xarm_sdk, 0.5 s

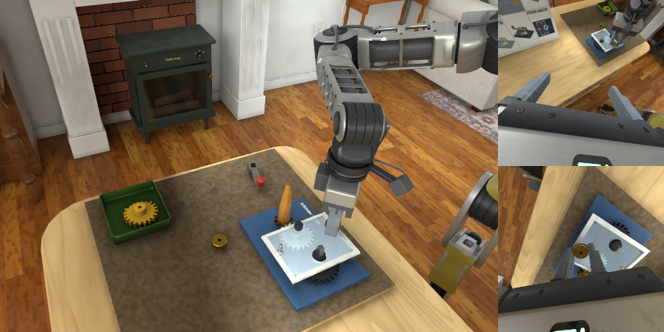R 394 -286 73, 0 0 -100, 89 46 0, 27. L 354 79 256, 41 -62 -67, -85 -52 -4, 110. Base. Camera 854 -58 601, -55 -53 -64, -72 69 4
right.set_servo_cartesian([394.4, -285.6, 72.9, 180.0, -0.1, 117.2])
right.set_gripper_position(206)
left.set_servo_cartesian([353.7, 78.7, 255.6, -176.6, -48.0, -61.3])
left.set_gripper_position(850)
base.move(0.0, 0.0, 0.0)

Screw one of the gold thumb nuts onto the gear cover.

right.set_servo_cartesian([394.4, -285.6, 71.9, 180.0, -0.1, 63.5])
right.set_gripper_position(0)
left.set_servo_cartesian([353.8, 78.6, 255.9, -176.6, -48.0, -61.3])
base.move(-0.1, 0.0, 0.0)
